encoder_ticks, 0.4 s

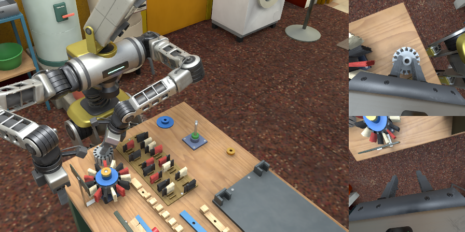R joints 137 63 -127 84 -71 99 -71, 439 -421 217, 0 0 -100, 100 -6 0, 50. L joints 100 -5 -103 99 -66 52 -37, 243 -170 60, -30 -35 -89, -76 65 0, 25. Torso joints 397. Base. Camera 1052 -566 1010, -54 51 -67, 67 74 2
3608,2763,604,3003,1238,3169,1243,50,3181,1994,871,3174,1297,2635,1629,25,397,0,0,2048

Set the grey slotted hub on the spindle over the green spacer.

3608,2763,604,3004,1238,3170,1243,50,3188,1997,880,3176,1304,2643,1631,12,397,0,0,2048
